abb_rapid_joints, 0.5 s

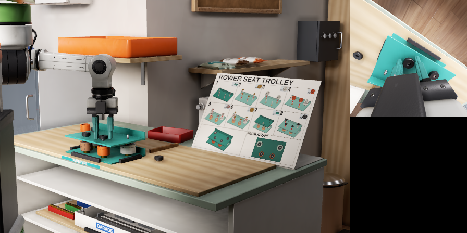R joints -18 89 95 119 -87 -86 85, 608 -235 91, 0 0 -100, 10 99 0, 35. Torso joints 428. Base. Camera -1092 -309 449, 98 -9 -17, -9 -100 0
MoveAbsJ [-18.5,89.1,94.9,118.7,-86.9,-86.3,85.5], vmax, fine, tool0;
g_MoveTo 34.8;
Set_torso [428.0];
Set_base [0.0,0.0,0.0];

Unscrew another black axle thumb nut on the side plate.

MoveAbsJ [-18.4,90.7,95.9,118.8,-87.8,-84.4,149.0], vmax, fine, tool0;
g_MoveTo 14.8;
Set_torso [427.0];
